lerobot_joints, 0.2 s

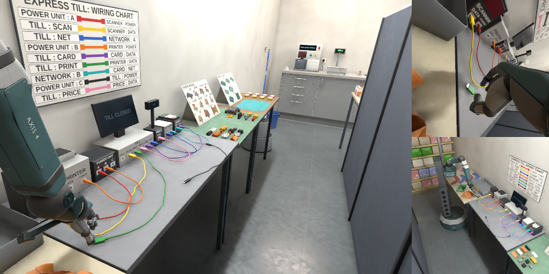R joints 51 60 104 -25 -31, 417 -447 842, -15 -30 -94, 89 -45 0, 13, tips 17 27 106, 17 67 107, 6 43 74. Torso joints 752. Base. Camera -149 -241 1343, 63 -69 -36, -73 -68 5
{"j1.pos": 50.8, "j2.pos": 59.9, "j3.pos": 103.8, "j4.pos": -24.6, "j5.pos": -30.7, "grip.pos": 13, "thumb_x.pos": 17.2, "thumb_y.pos": 27.3, "thumb_z.pos": 106.2, "index_x.pos": 17.3, "index_y.pos": 66.6, "index_z.pos": 107.4, "middle_x.pos": 6.4, "middle_y.pos": 43.2, "middle_z.pos": 73.8, "t1.pos": 751.5, "forward.pos": 0.0, "left.pos": 0.0, "turn_left.pos": 0.0}

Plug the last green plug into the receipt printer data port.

{"j1.pos": 51.1, "j2.pos": 59.6, "j3.pos": 104.3, "j4.pos": -24.9, "j5.pos": -30.8, "grip.pos": 13, "thumb_x.pos": 17.3, "thumb_y.pos": 27.2, "thumb_z.pos": 106.2, "index_x.pos": 17.6, "index_y.pos": 67.0, "index_z.pos": 107.3, "middle_x.pos": 6.4, "middle_y.pos": 43.2, "middle_z.pos": 73.9, "t1.pos": 751.5, "forward.pos": 15.4, "left.pos": 0.0, "turn_left.pos": 0.0}
